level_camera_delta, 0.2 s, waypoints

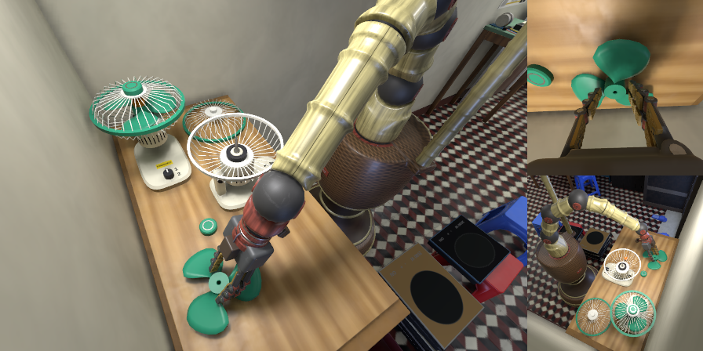R -65 563 155, -38 90 -21, 49 1 -87, 57. Camera 614, 4 78 63, 100 -5 0

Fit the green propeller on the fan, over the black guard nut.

R500500500499500501485
